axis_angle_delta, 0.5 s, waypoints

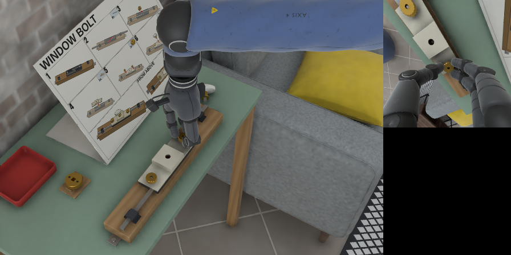R 625 -786 69, 0 0 -100, 56 -83 0, 14, tips 0 -18 176, 15 18 177, -15 18 177. Base. Camera 466 -67 992, 12 -62 -77, -98 -19 0

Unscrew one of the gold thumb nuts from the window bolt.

position: 0.0 -0.2 0.0; rotation: 0.00 0.00 1.00 56.4; gripper: 0.0; thumb: 0.0 1.3 -0.5; index: 0.0 -0.8 -0.3; middle: 0.0 -0.9 -0.3
base: 0.0 0.1 0.0
